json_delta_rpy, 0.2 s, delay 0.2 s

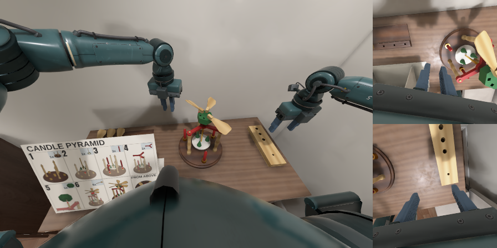R 381 -429 223, 0 -1 -100, -2 -100 1, 70. L 507 15 269, 1 -2 -100, -32 -95 1, 21. Base. Head -7 48. Camera 107 -9 605, 66 -8 -74, -12 -99 0

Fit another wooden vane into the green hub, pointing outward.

{"left": {"position": {"x": 5.5, "y": 45.2, "z": -26.9}, "rotation": {"roll": 0.1, "pitch": -0.2, "yaw": 2.6}, "grip": 0.25}}
